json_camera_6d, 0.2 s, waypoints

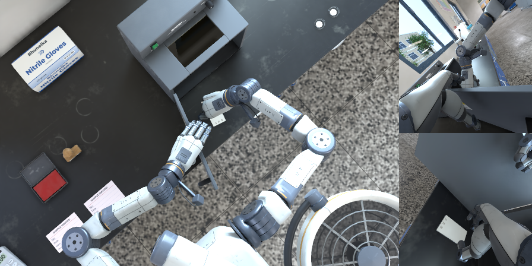R 49 -82 1414, -5 -7 100, -90 44 -1, 36, tips 15 12 112, 15 82 113, 6 44 74, -10 40 65, -22 39 59. L -5 34 1260, 18 -21 96, -48 84 27, 96, tips 15 12 123, 21 -106 124, 4 -106 125, -13 -107 121, -28 -104 102. Camera 2298, -1 -10 -99
{"right": {"position": [0.049, -0.082, 1.414], "rotation": [0.438, 0.895, 0.086, -0.898, 0.441, -0.009], "gripper": 0.036, "thumb": [0.015, 0.012, 0.112], "index": [0.015, 0.082, 0.113], "middle": [0.006, 0.044, 0.074], "ring": [-0.010, 0.040, 0.065], "little": [-0.022, 0.039, 0.059]}, "left": {"position": [-0.005, 0.034, 1.260], "rotation": [0.859, 0.508, -0.055, -0.477, 0.836, 0.272], "gripper": 0.096, "thumb": [0.015, 0.012, 0.123], "index": [0.021, -0.106, 0.124], "middle": [0.004, -0.106, 0.125], "ring": [-0.013, -0.107, 0.121], "little": [-0.028, -0.104, 0.102]}}

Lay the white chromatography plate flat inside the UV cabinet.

{"right": {"position": [0.051, -0.080, 1.422], "rotation": [0.440, 0.897, 0.042, -0.897, 0.441, -0.017], "gripper": 0.036, "thumb": [0.015, 0.012, 0.112], "index": [0.015, 0.081, 0.112], "middle": [0.006, 0.044, 0.074], "ring": [-0.010, 0.040, 0.065], "little": [-0.021, 0.039, 0.060]}, "left": {"position": [-0.005, 0.034, 1.260], "rotation": [0.859, 0.508, -0.055, -0.477, 0.836, 0.272], "gripper": 0.096, "thumb": [0.015, 0.012, 0.123], "index": [0.021, -0.106, 0.124], "middle": [0.004, -0.106, 0.125], "ring": [-0.013, -0.107, 0.121], "little": [-0.028, -0.104, 0.102]}}
